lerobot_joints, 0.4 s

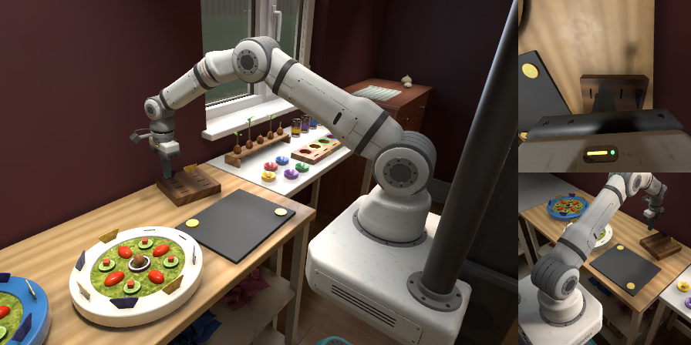R joints -11 59 64 1 58 -73, 739 129 898, -1 1 -100, 99 -12 -1, 0. Torso joints 545. Base. Camera -101 689 1406, 56 -69 -45, -77 -64 3
{"j1.pos": -10.6, "j2.pos": 58.8, "j3.pos": 63.9, "j4.pos": 0.7, "j5.pos": 57.8, "j6.pos": -73.2, "grip.pos": 0, "t1.pos": 544.6, "forward.pos": 0.0, "left.pos": 0.0, "turn_left.pos": 0.0}

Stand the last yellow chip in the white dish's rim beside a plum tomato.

{"j1.pos": -3.1, "j2.pos": 63.7, "j3.pos": 54.3, "j4.pos": 0.3, "j5.pos": 62.4, "j6.pos": -78.0, "grip.pos": 0, "t1.pos": 544.6, "forward.pos": 0.1, "left.pos": 0.1, "turn_left.pos": 0.0}
